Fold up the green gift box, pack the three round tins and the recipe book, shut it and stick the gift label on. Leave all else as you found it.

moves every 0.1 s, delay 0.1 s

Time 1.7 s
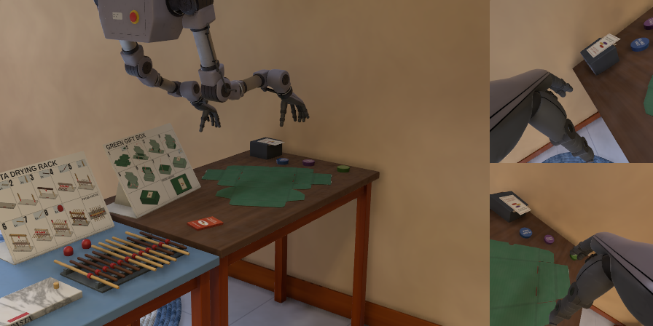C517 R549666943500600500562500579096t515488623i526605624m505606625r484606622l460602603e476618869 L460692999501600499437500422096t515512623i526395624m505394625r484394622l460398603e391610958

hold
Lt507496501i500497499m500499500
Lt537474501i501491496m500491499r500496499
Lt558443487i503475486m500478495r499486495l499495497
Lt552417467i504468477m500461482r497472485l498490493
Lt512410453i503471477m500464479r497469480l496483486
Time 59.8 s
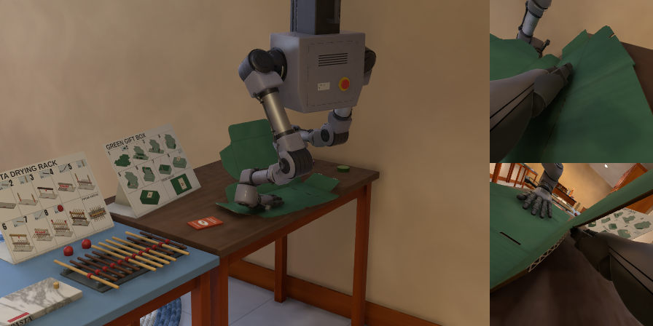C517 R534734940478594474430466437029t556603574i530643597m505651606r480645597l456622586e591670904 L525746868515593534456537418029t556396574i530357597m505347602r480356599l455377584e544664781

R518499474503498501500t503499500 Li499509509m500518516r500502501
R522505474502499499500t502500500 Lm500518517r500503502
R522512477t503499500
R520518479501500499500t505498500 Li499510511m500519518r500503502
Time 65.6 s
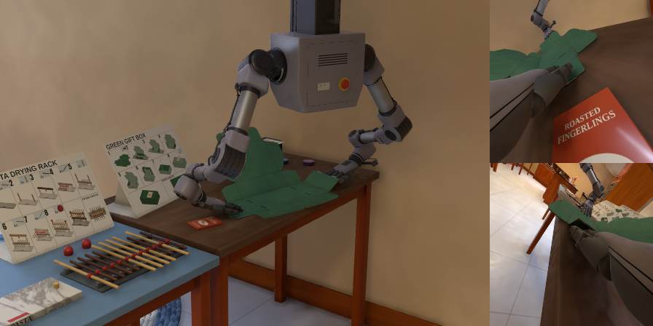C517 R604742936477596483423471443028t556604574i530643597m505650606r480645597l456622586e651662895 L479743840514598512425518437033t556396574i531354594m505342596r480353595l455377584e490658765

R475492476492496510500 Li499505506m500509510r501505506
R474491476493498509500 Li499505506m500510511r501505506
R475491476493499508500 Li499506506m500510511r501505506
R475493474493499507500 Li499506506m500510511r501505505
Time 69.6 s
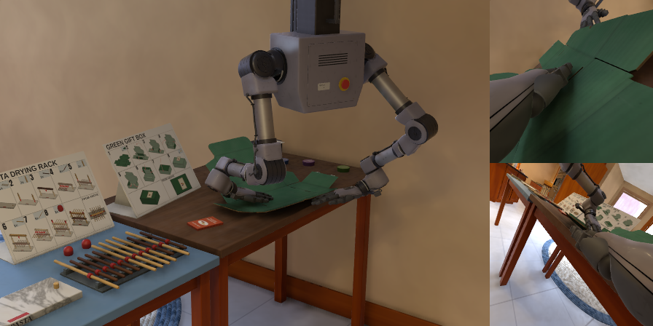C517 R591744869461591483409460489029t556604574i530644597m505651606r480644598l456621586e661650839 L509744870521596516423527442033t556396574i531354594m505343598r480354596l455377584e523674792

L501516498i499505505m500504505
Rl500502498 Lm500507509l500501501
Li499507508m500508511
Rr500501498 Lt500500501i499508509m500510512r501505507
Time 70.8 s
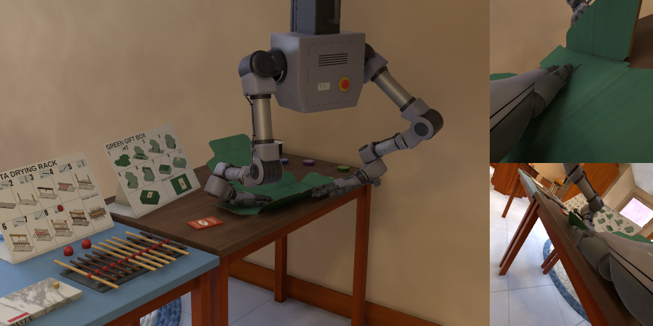C517 R591736877465593491409464479029t556604574i530644597m505651606r480646596l457617592e666646842 L509746871524595520424531443033t556396575i531353592m505342596r480352594l456378586e520674792

R479497523l499506491 Li499511512m500515515l500498496
R479504524501501498500r500499502l498507490 Lm500515515r501511511l499498495
R482509523501501495500r500499501l498507489 Li498512513m500515516l499497494
R486511517501501495500l499506489 Ll499497495
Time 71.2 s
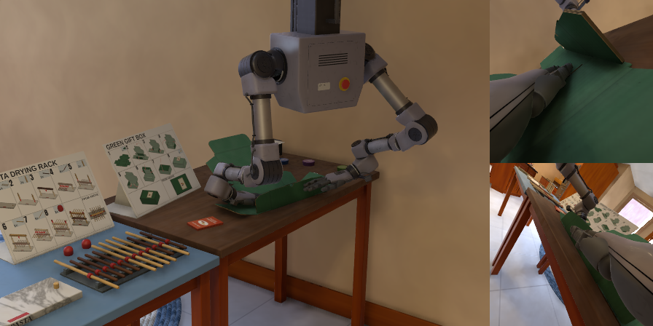C517 R584735887465593492409464478029t556604574i530644597m505651606r480646596l456620589e661653844 L509746871524595521424532443032t556396575i531354594m505344598r480354595l456378586e520674792

R491509510500500497500l499506490 Li498512513m500515516l500499498
R501501498499500499500l499504491 Lm500518517r501511511
R510493487499500501500l499503493
R519491477499501501500r500500501l500499501 Lm500518518r501511512l500499499
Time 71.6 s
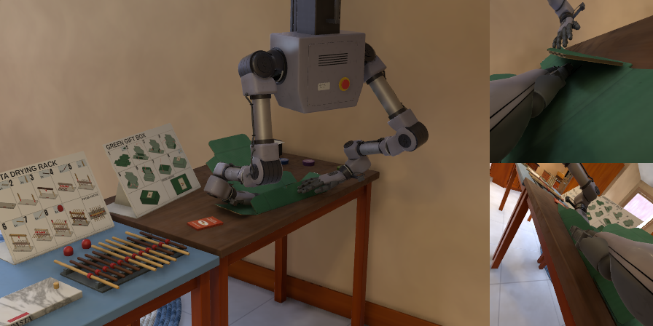C517 R580737891468595493408467478029t556604574i530644597m505651606r480645597l455627577e655657845 L509746871525595520424532443032t556396575i531355594m505344599r480354595l456378586e520674792

R522494472499501501500l501498504 Lm500519518r501511512
R523505471l501497506 Li498512512r501512512
R522514473r500499500l501497505 Lm500520518l500498498
R514513483r500501498l500498504 Li498513512m500520518
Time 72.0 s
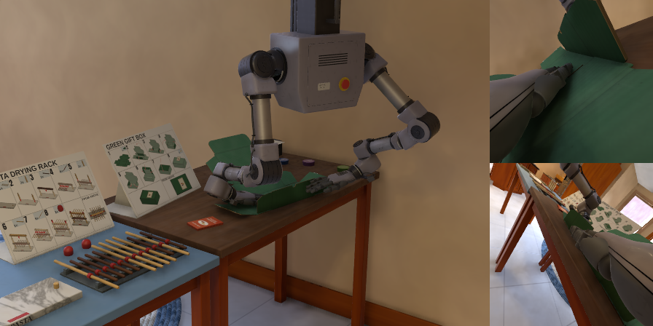C517 R588735881467594493408466479029t556604574i530644597m505651606r480645598l455626578e664648842 L509746872525595521424532443031t556396575i530355595m505345600r480355597l456377585e520674792

Rr500500499 Li498514512m500520518
R500501498l500498503 Li498514512m500520518
Rl501498503
Li498515513m500520518
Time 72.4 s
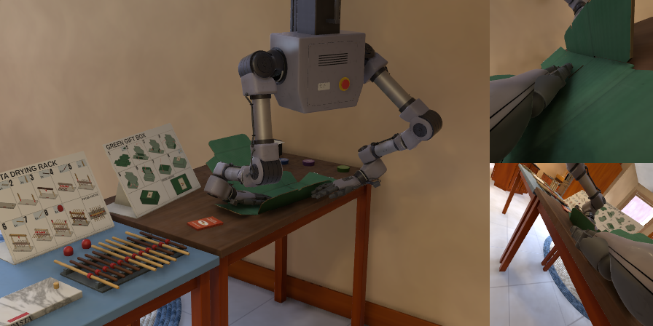C517 R592738878467594493408466479029t556604574i530644597m505651606r480645597l455624582e665647841 L509746872525594521424533444030t556396575i530357596m505346601r480356598l455377584e520674792

Rl500499502
R499500497 Lm500521518
Lm500521518
Li498514513r501510510
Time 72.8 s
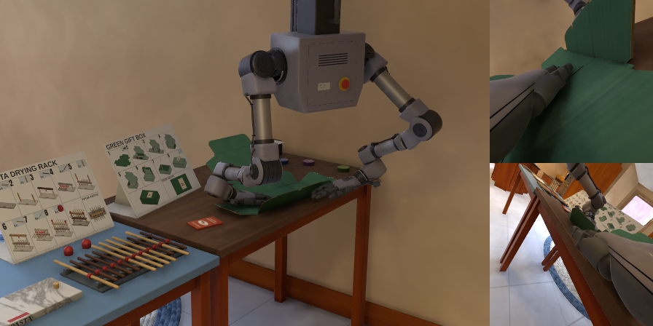C517 R592738877467594493408466479029t556604574i530644597m505651606r480644597l456622585e665647841 L509746872525594521424533444030t556396575i530357597m505346601r480356598l455377584e520674792

Lm500521518
hold
Li498515514m500521519
R505499503
R513498513500498499500 Lr501509510
R523497524500496498500 Li498514514
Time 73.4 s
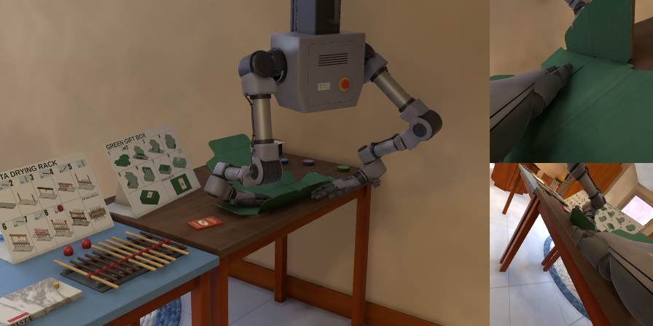C517 R592738878467594493408466479029t556604574i530644597m505651606r480644597l456622586e665646841 L509746872525594521424533444030t556396575i530357597m505346601r480356598l455377584e520674792

R528496532500496498500 Lr501509509
R532495535500496498500m500500499 Lm500521518
R533495536500495498500 Li498513512
R531496533501495498500m500500499 Li498512512r501508508
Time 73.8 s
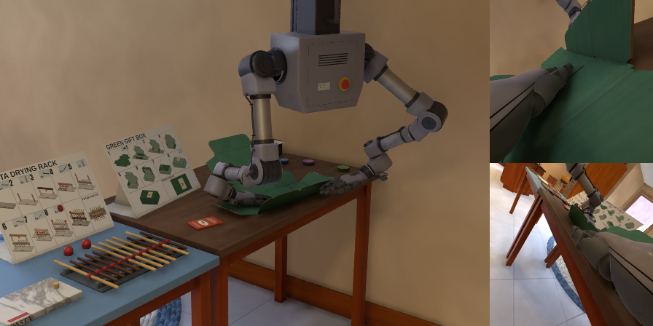C517 R603736890470595491409468474029t556604574i530644597m505650606r480644597l456622586e676641860 L509746872525594521424533444030t556396575i530357597m505346601r480356598l455377584e520674792

R526497530501495498500m500505494 Lm500521518
R520498522501495498500
R511499514501495498500m500505494 Lm500522519r501508508
R498501511502495499500 Lr501508507
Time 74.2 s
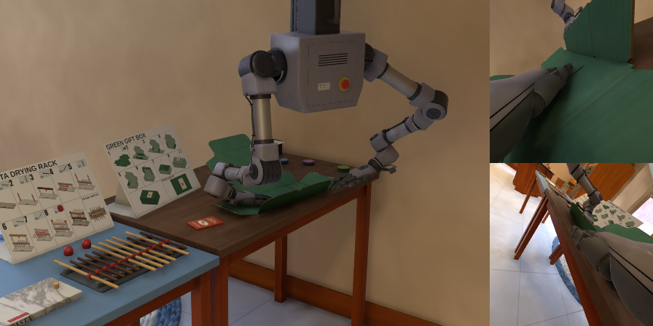C517 R614735903473596490410471467029t556604574i530644597m505650606r480644597l456622586e681635876 L509746872526594521424533444030t556396575i530356597m505346601r480356598l455377584e520674792

R484503514503495500500m500503496
R472505520504495501500
R466506524504495502500r500500501 Lr501508508
R464507524504494503500r500500501 Li498512512m500523519r501509509
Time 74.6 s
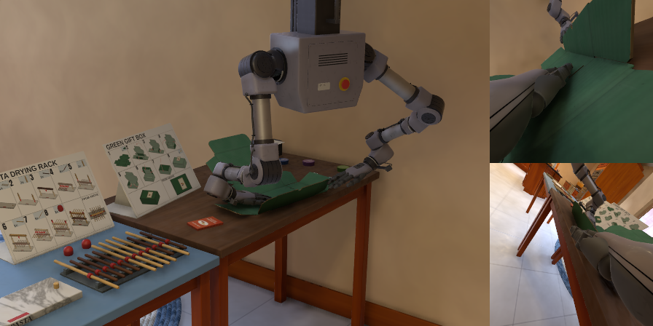C517 R610736910474596492413473459029t556604574i530644597m505650606r480644598l456622586e677642877 L509746872526594521424533444030t556396575i530356597m505346601r480356598l455377584e520674792

R465506521503493503500r500501500
R465506517503492503500r500501499 Li498513511
R466506514503491502500
R465506510503490502500r500502497 Lm500523519
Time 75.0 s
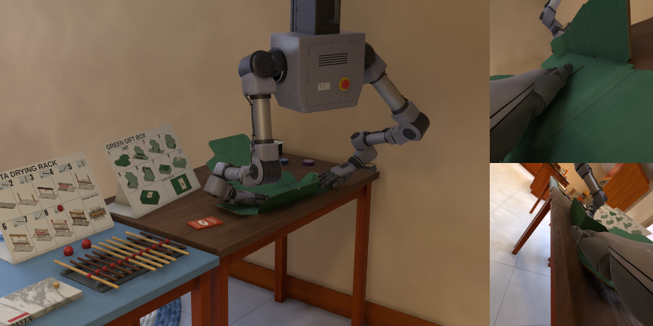C517 R595738919470595494419471449029t556604574i530644597m505650606r480645598l456622586e662658877 L509746872526594521424533444030t556396575i530357597m505346601r480356598l455377584e520674792

R464505506502490502500 Li498513511
R463505500502490502500m500504494r500502498 Li498514512
R461506494501490502500m500504494r500501498 Li498515513
R462505487501490502500m500504495 Lm500523519
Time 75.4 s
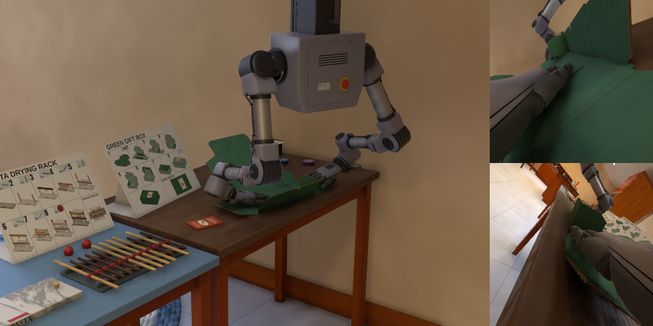C517 R580740923468594493428470437029t556604574i530644597m505650606r480645598l456622586e644669879 L510746872526594521424533444029t556396575i530358597m505346601r480356598l455377584e520674792

R462504481502491502500m500500499
R465502478502492502500i500499500r500499501 Lr501508508
R470501478502493502500
R484499488501496500500t499500500m500504495
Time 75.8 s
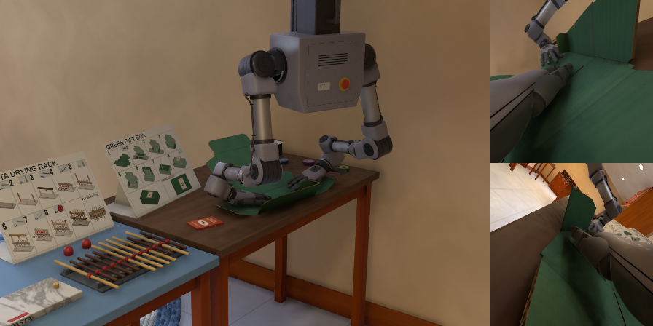C517 R565742917466593490438470427028t556604574i530643597m505649607r480645597l456622586e627675874 L510746872526594521424533444029t556396575i530358597m505346602r480356598l455377584e520674792

R503495503499501496500i500501500
R518490518497504494500t499500500
R526487526496505493500t501500500 Li498514513
R528485527495505493500 Lm500524520
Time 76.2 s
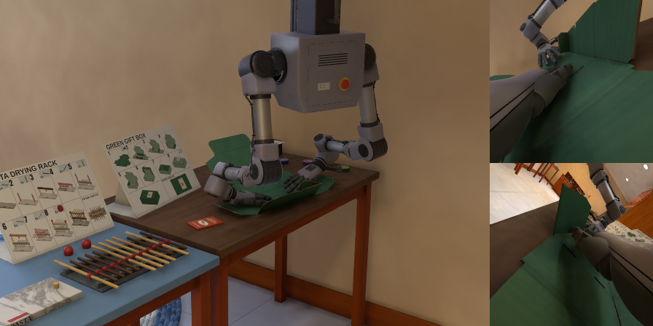C517 R564739917469595489438471427028t554604574i530644597m505650607r480644598l456622586e625676874 L509746872526594521424533444029t556396575i530358597m505346602r480356598l455377584e520674792

R528484524494503494500 Li498514514r501507508
R526485521494501496500t501500500i500499500
R526486521495501497500 Li498513513
R527487525496504497500i500501498 Lr501507507
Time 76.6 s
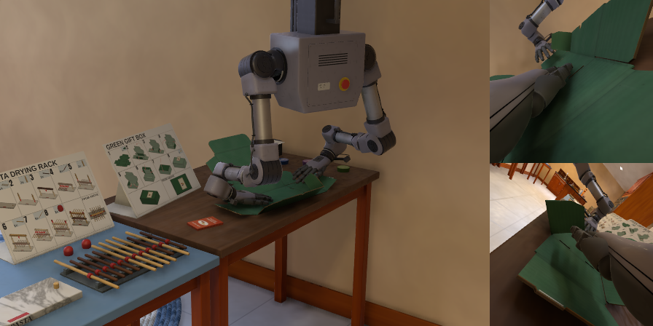C517 R576733928477596483432472432028t555604574i530642598m505650606r480644598l456622586e635672886 L509746872526594521424533444029t556396575i530357597m505346601r480356598l455377584e520674792

R529489531498508497500 Li498513512r501506507
R529491534500512497500i500501499 Li498512512
R529493533502515497500 Lr501506506
R521497531502512498500 Lr501507507
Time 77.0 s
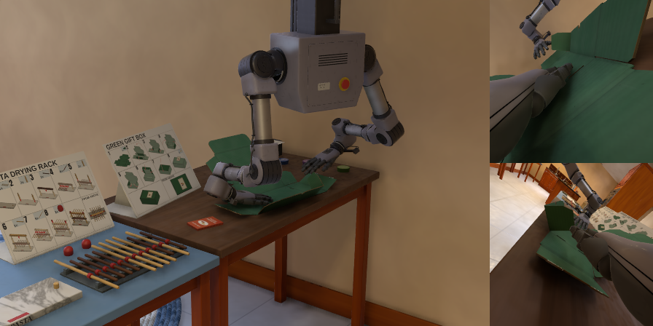C517 R587728941479596483424473440028t556604574i530643597m505650606r480644598l456622586e646665896 L509746872526594521424533444030t556396575i530357597m505346601r480355598l455377584e520674792

R506501527 Li498513512r501506506
R488504529500498501500 Li498514512
R474507534500494501500
R464509538499494501500 Li499512511r501505505
